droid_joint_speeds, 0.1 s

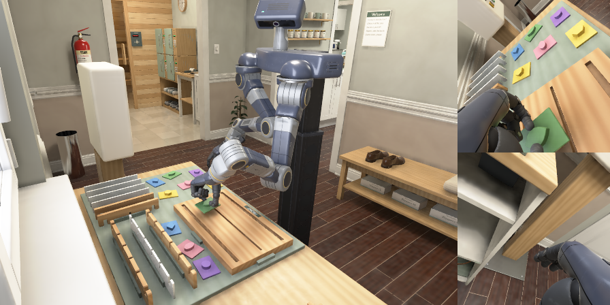R joints 84 -50 -3 122 37 -70 -94, 211 -240 786, 0 0 -100, 100 0 0, 96, tips 15 -12 123, 21 106 124, 4 106 125, -13 107 122, -28 104 102. L joints 41 29 -8 91 46 -113 -82, 443 328 927, 11 4 -99, -40 92 0, 9, tips 18 -29 107, 18 -63 108, 6 -43 68, -9 -41 60, -21 -40 55. Torso joints 623. Base. Camera 656 1145 1448, -31 -87 -37, -94 33 1

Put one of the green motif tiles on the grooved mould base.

[0.00, 0.01, 0.01, 0.00, 0.01, -0.01, 0.00, 0.00, 0.000, 0.000, 0.000, 0.000, 0.000, 0.000, 0.000, 0.000, 0.000, 0.000, 0.000, 0.000, 0.000, 0.000, 0.000, 0.11, 0.08, -0.06, -0.42, 0.03, -0.02, -0.61, 0.93, 0.000, 0.000, 0.000, 0.000, 0.000, 0.000, 0.000, 0.000, 0.000, 0.000, 0.000, 0.000, 0.000, 0.000, 0.000, 0.000, 0.000, 0.000, 0.00]
